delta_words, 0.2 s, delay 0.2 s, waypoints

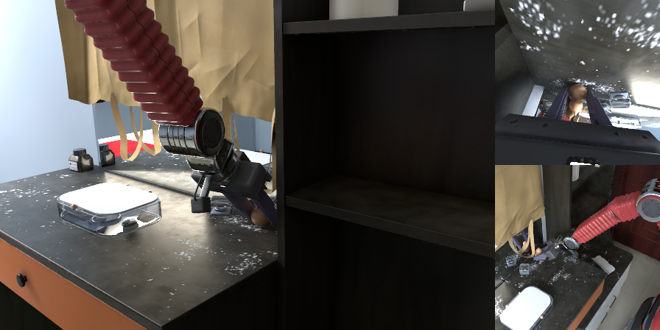R 18 326 849, 39 72 57, -83 0 56, 43. Camera 348, -1 26 97, 100 3 0

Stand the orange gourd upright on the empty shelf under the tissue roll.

R left 23 up 44 near 35 cw 1 close 4
